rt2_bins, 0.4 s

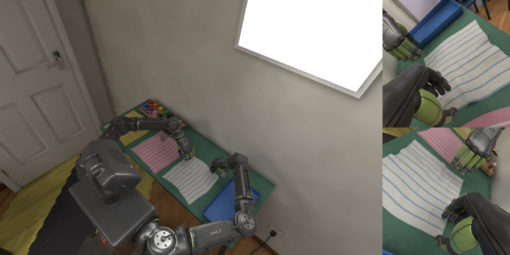R 535 -118 60, 0 -7 -100, 1 100 -7, 33, tips 15 23 124, 21 70 125, 4 70 125, -12 72 122, -27 73 109. L 492 98 61, 1 7 -100, -1 100 7, 33, tips 15 -23 125, 21 -71 125, 4 -71 125, -13 -72 121, -28 -73 109. Base. Camera -57 -393 1076, 54 44 -72, 67 -74 5

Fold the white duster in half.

0 130 158 130 132 128 128 168 128 128 128 128 128 128 128 128 128 128 128 128 128 128 128 90 103 129 124 128 128 167 128 128 128 128 128 128 128 128 128 128 128 128 128 128 128 128 128 128
